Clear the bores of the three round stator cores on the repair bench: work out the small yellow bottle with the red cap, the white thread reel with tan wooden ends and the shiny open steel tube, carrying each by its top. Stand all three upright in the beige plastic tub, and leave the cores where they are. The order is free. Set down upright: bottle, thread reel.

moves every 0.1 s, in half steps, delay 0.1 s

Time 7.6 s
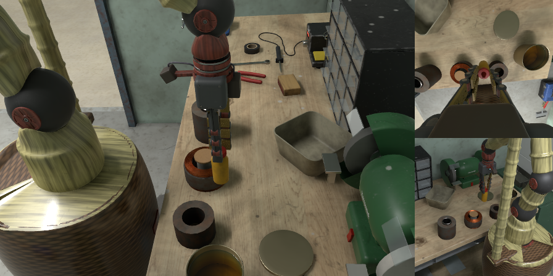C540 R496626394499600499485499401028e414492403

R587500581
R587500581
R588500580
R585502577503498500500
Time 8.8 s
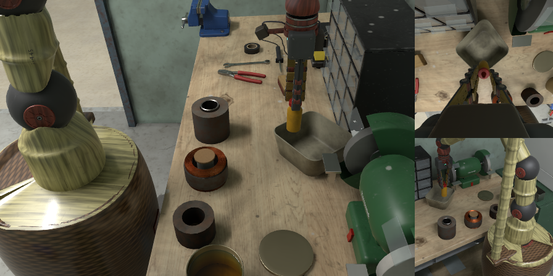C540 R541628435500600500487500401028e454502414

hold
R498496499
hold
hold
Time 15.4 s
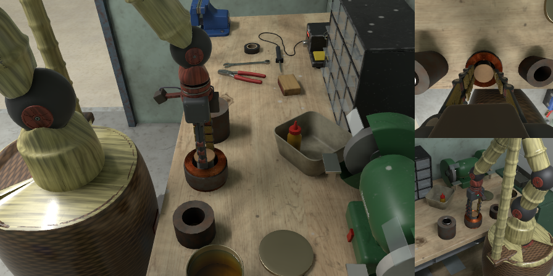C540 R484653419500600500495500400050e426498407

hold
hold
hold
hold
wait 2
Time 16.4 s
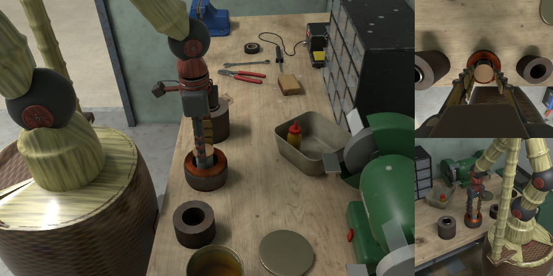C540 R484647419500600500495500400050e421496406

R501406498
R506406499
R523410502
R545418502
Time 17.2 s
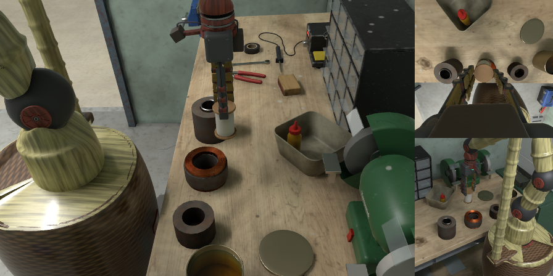C540 R501618421499600500496500400050e412491404

R609500509500498497500
R607500508
R607500508
R606500509
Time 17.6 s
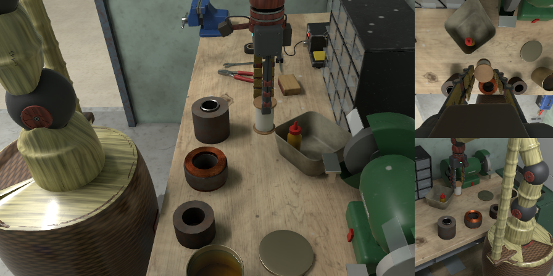C540 R524619423499600500497500400050e433494408

R603500510501498498500
R596502507
R581502506
R565504505
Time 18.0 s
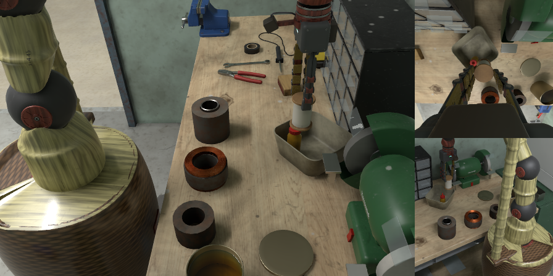C540 R545620425499600500498500400050e452500411

R544502504
R526500501
R512498501
R504498498
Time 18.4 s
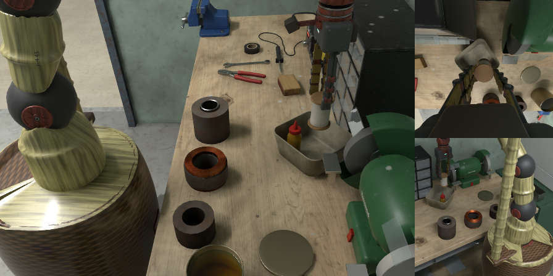C540 R554621426499600500498500400050e461504412

hold
hold
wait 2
R496518499
R496542499
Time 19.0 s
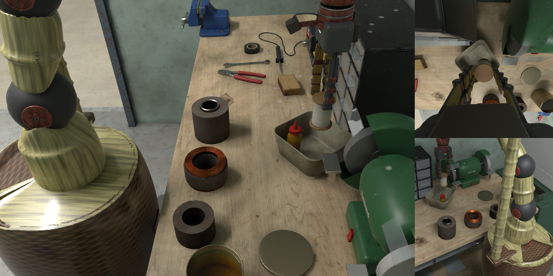C540 R555621426500600500498500400050e461504412

R496566499
R498576499
R497582498
R498578499
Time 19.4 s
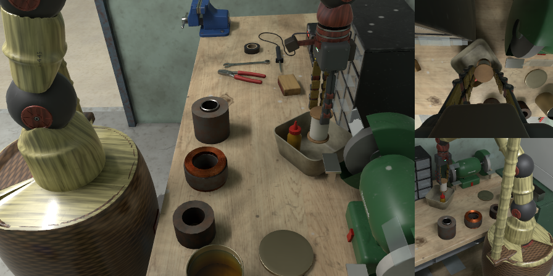C540 R554634427499600500498500400050e466508413

R497568498
R498552499
R497536498
R497522498
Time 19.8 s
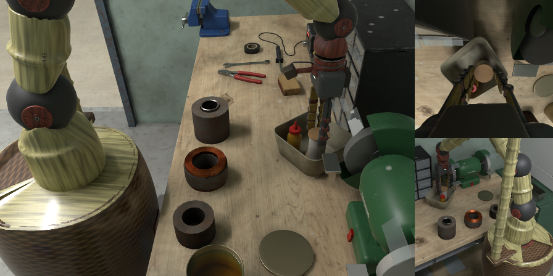C540 R554649427499600500498500400050e473514414

R497508498
hold
hold
R498500499500500500511
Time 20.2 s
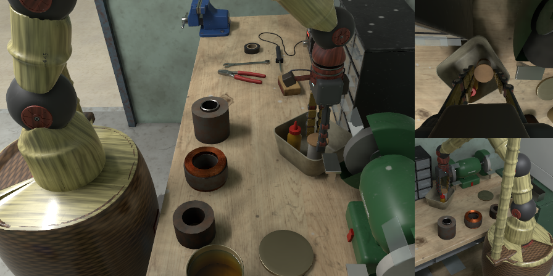C540 R554652426500600500498500400050e474515414

hold
hold
hold
hold
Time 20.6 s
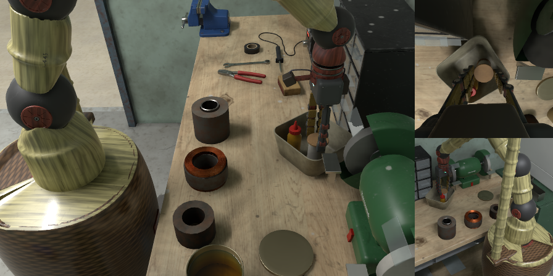C540 R554652427500600500498500400050e474515414

hold
hold
hold
hold
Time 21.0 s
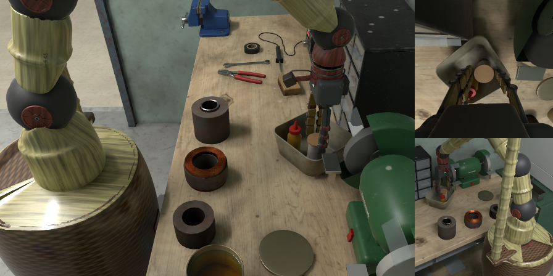C540 R554652427500600500498500400061e474515414

R497496498
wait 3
R498470499500500500503
R496444499
R484416506500498497500
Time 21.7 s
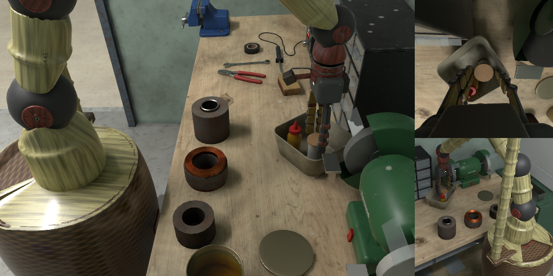C540 R555649427500600500498500400061e474515414

R464412516500496500500
R435434532500492500500
R410468547499488502500
R396492556499486502500
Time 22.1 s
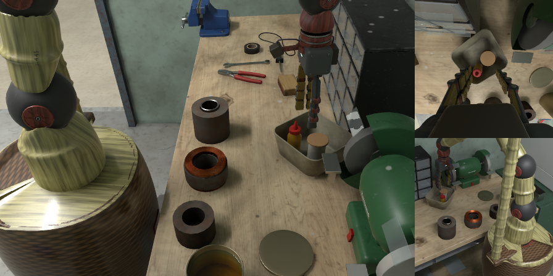C540 R545635431501600500502500400064e462506414

R395498558502484501500
R395502555502482501500
R393502554500480503500
R393502554500480503500
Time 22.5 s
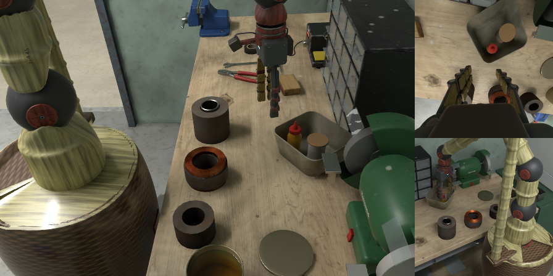C540 R524635443501600500514499401064e447500416

R395502555502482501500
R395502555502484501500
R396504554502484501500
R409508548502488501500
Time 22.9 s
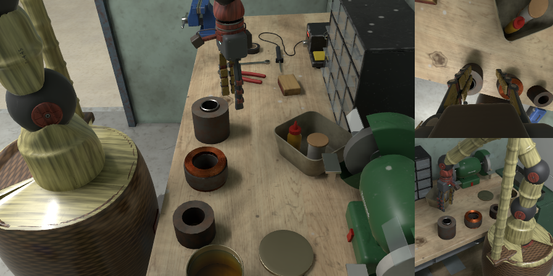C540 R503636455501600499526499403064e434497417

R423510539500492503500
R446508528
R463506518
R481504509503500502500
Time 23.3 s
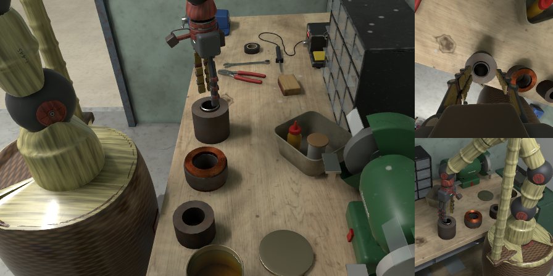C540 R489638463501600499531499405064e428496418

R490500503
R496498499
hold
hold
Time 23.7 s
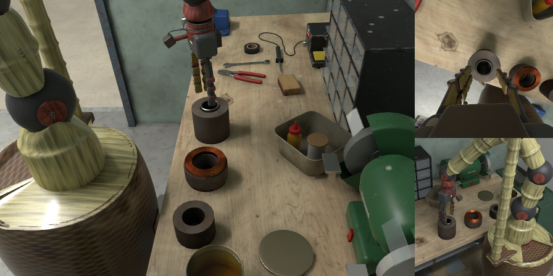C540 R487638464500600500531500405064e427496418

hold
hold
R501516498
R504534501
R504538501
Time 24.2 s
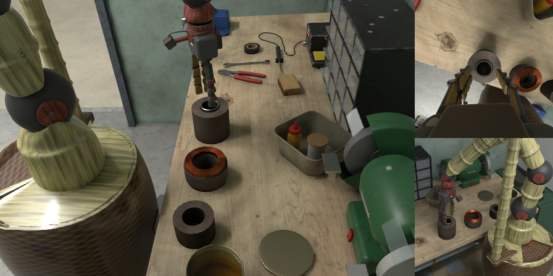C540 R488641463500600500531500405064e428496419

R500526500
R497512498
hold
R498498496500500500497
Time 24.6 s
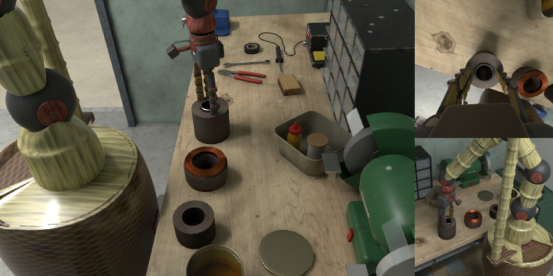C540 R488646464500600500531500405064e432499422

hold
R498498499
R498498499501500498509
hold
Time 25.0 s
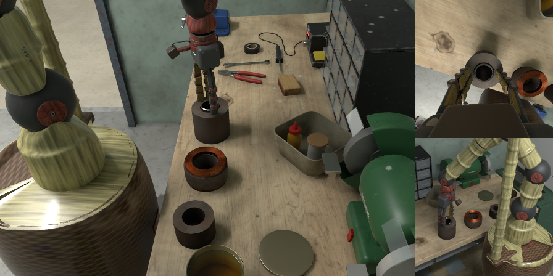C540 R488646464500600500531500405063e432499422

hold
hold
hold
hold
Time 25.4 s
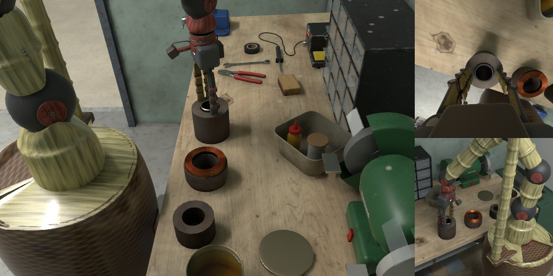C540 R488646464500600500531500405063e432499422

hold
R497498498500500500490
R497498498500500500490
R498498499500500500460
R498498499500500500490
R498498499500500500490
R497498498500500500460
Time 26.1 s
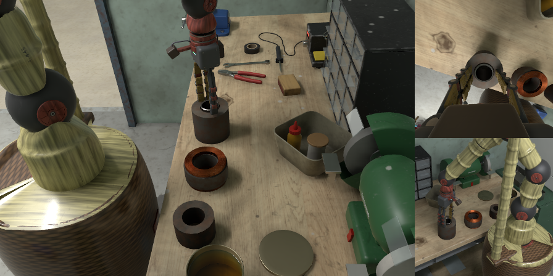C540 R488646464500600500531500405058e432499422

R497500498501500498460
R497500498501500498460
R497500498500500500490
R497500498500500500490
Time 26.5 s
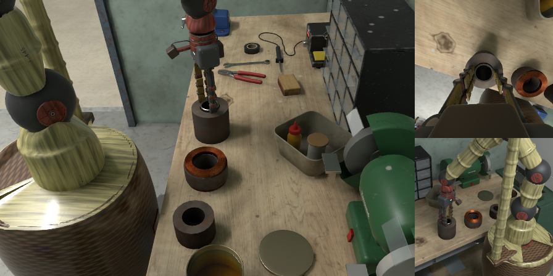C540 R488646464500600500531500405048e432498422

R497500498500500500490
R497500498500500500490
hold
hold
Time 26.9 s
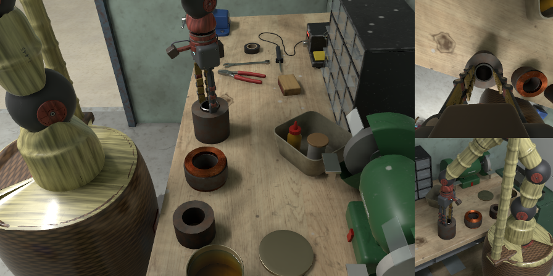C540 R488646464500600500531500405047e432498422

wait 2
R498498499500498500500
R498496499500496500500
R498494499500494500500
R498492499500492500500
hold
R498492499500492500500
hold
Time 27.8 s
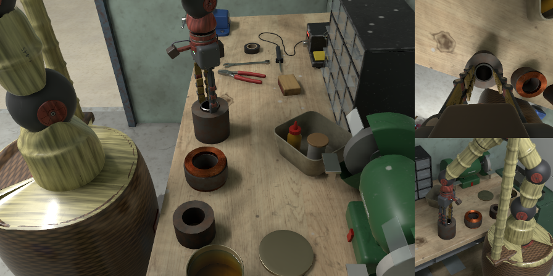C540 R488646464500600500532500405047e432498421

hold
hold
R497494498
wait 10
R498496499500496500500
hold
hold
hold
hold
hold
hold
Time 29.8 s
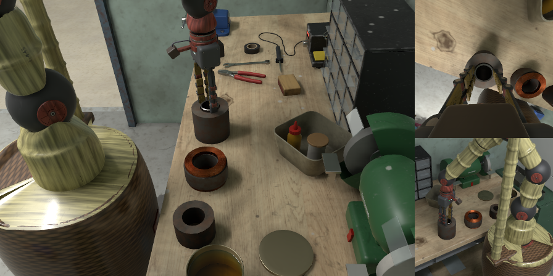C540 R488646464500600500534500406047e432498422

hold
R497496498501494498500
hold
hold
R498496499500496500500
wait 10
R497496498500496500500
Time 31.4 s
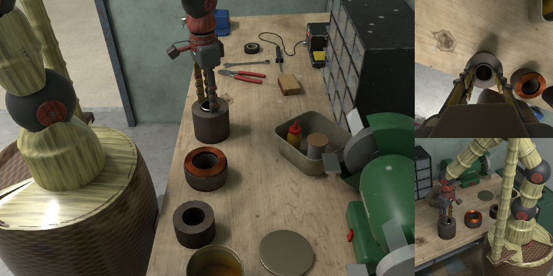C540 R488646464500600500535500406047e432498422

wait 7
R497496498500494500500
hold
hold
hold
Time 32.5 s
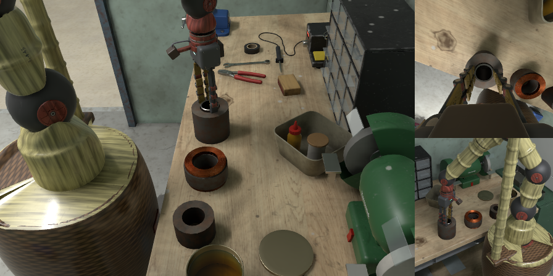C540 R488646464500600500536500407047e432498421

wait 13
R498496499500496500500
hold
hold
hold
hold
hold
hold
hold
hold
hold
R498496499500496500500
hold
hold
hold
hold
hold
hold
hold
hold
R497496498500494500500
hold
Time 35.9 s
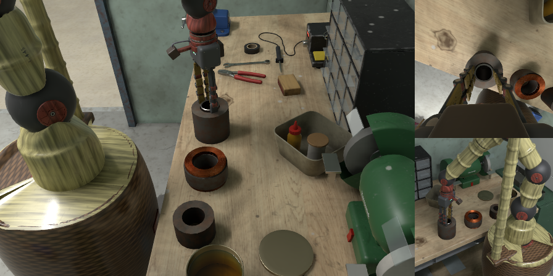C540 R488646464500600500537500407047e432498422

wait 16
R498496499500496500500
hold
hold
hold
hold
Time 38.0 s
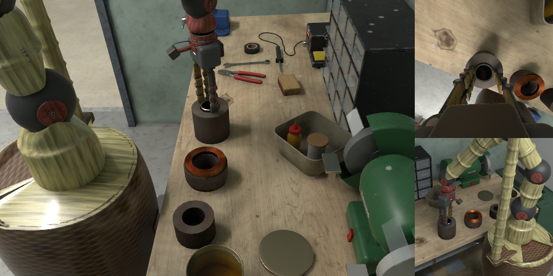C540 R488646464500600500538500408047e432498421

hold
hold
hold
hold
hold
R497496498500496500500
hold
hold
hold
hold
hold
hold
hold
R498496499500496500500
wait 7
R497496498500494500500
hold
hold
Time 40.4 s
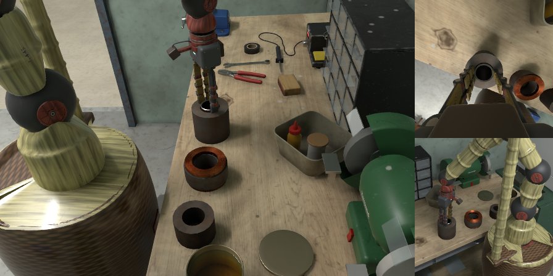C540 R488646464500600500539500408047e432498422

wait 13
R498496499500496500500
hold
hold
hold
hold
hold
hold
hold
hold
hold
hold
R497496498500496500500
hold
hold
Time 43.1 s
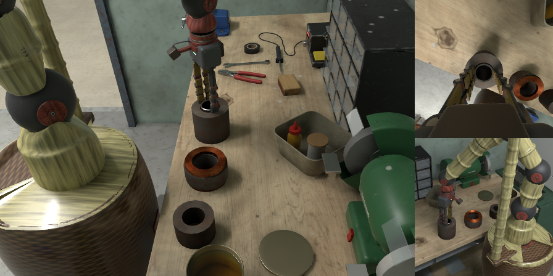C540 R488646464500600500541500409047e432498422

hold
hold
hold
hold
hold
R498496499500496500500
hold
hold
hold
hold
R497494498
hold
hold
R497492498500496500500
hold
hold
hold
hold
hold
R498492499500496500500
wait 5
R498492499500494500500
hold
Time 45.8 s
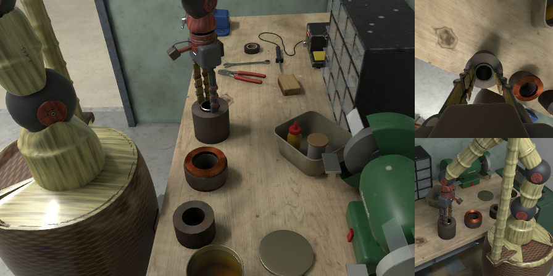C540 R488646464500600500541500409047e432498421

hold
hold
hold
hold
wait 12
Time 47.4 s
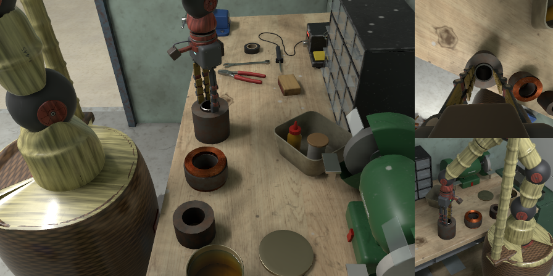C540 R488646464499600500543500410047e432498422

hold
R497492498501496498500
hold
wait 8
R497492498500496500500
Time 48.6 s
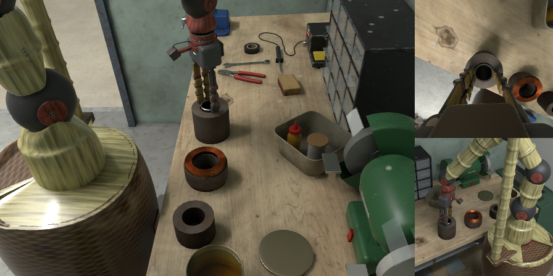C540 R488646464500600500543500410047e432498421

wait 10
R498492499500496500500
hold
hold
hold
hold
hold
hold
hold
R498492499500496500500
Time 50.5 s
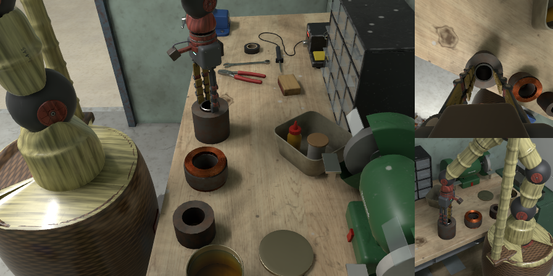C540 R488646464500600500544500410047e432498421

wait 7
R497492498500496500500
hold
hold
hold
hold
hold
hold
R497492498500494500500
hold
hold
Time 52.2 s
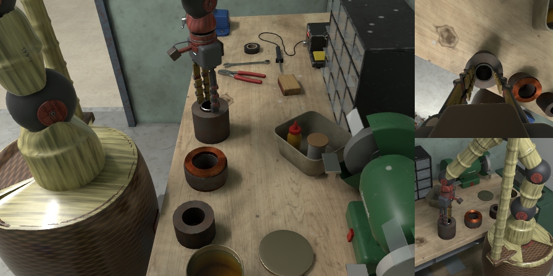C540 R488646464500600500545500411047e432498421

hold
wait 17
R498492499500498500500
hold
hold
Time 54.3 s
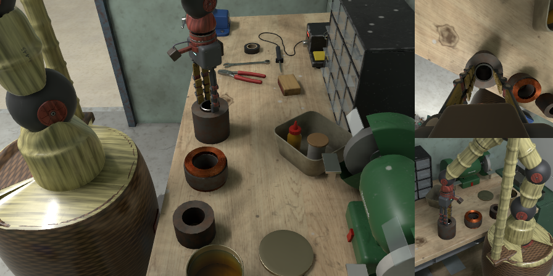C540 R488646464500600500546500411047e432498421

hold
hold
hold
hold
R498492499500498500500
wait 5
R498492499500496500500
hold
hold
hold
hold
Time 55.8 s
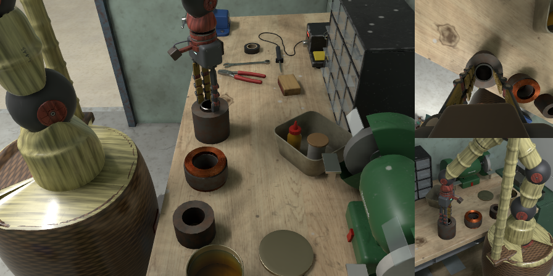C540 R489645464500600500548500412047e432498421

hold
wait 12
R497496498500498500500
hold
hold
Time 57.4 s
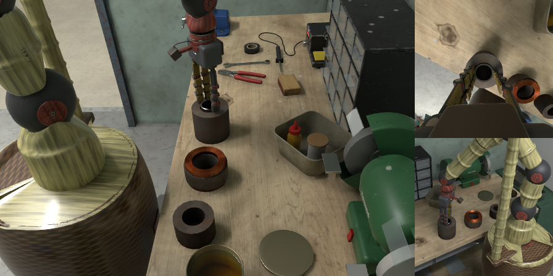C540 R488645464500600500549500413047e432498421

hold
R497472498500494500500
R497448498500490500500
R497426498500492500500
R497420498
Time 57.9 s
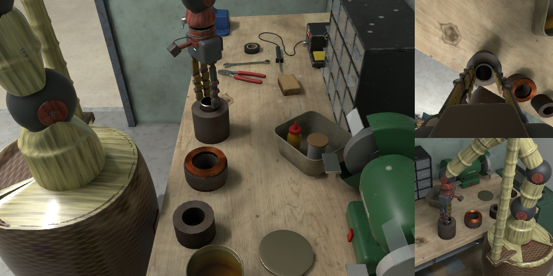C540 R488641464500600500552500415047e429497419

R498418499
R500418500
R504420498500502500500
R515422493500504500500
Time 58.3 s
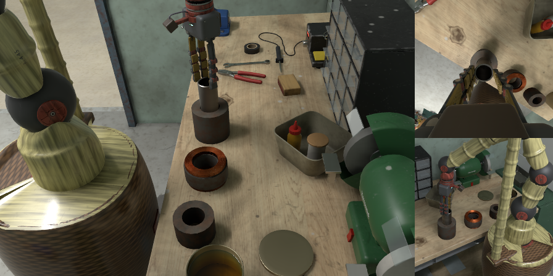C540 R488625464500600500553500415047e421493413

R540434485500508500500
R569452475498512499500
R595474467498514499500
R605492462500516497500
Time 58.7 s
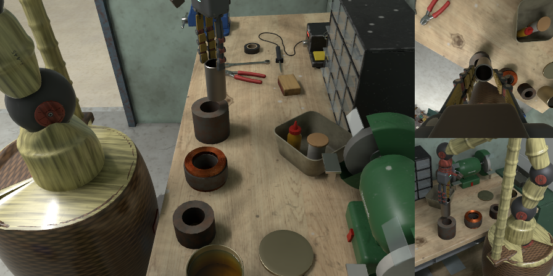C540 R496612461499600500549500413047e420492411

R608498462500518497500
R608498462500518497500
R611498461500518497500
R609500460500518497500
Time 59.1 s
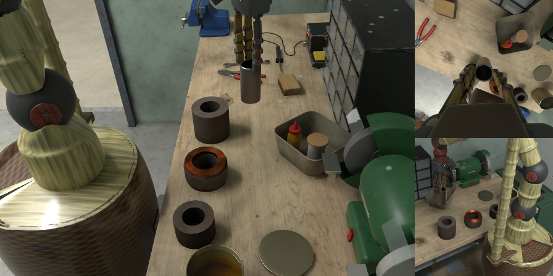C540 R519611454499600500538500407047e434494415

R605502462500516497500
R600502466500514497500
R585502470500510497500
R569502475500506497500
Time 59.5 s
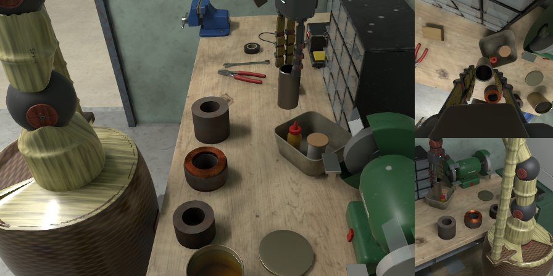C540 R541612446499600500527500404047e450499417

R547502482
R528500488
R512498494
R504496498
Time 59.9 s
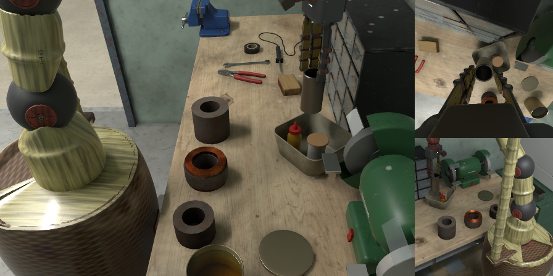C540 R553614443500600500524500403047e459503417

hold
hold
hold
R500516497
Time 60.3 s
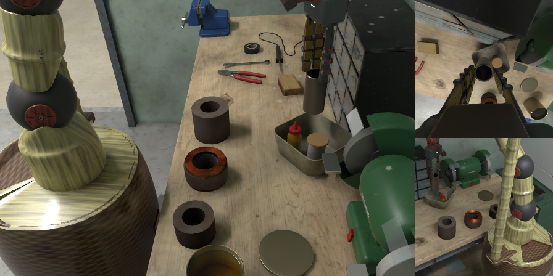C540 R554614443500600500524500403047e459503418

R501540496
R500566497
R498576499
R497582498
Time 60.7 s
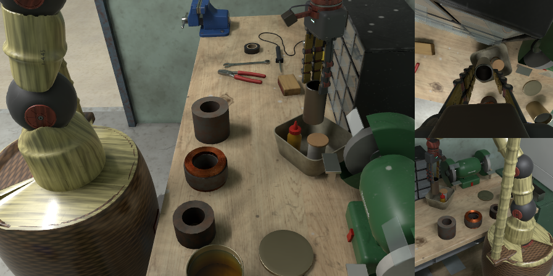C540 R554624443500600500524500403047e462506418

R497578498
R495566497
R497550498
R497534498
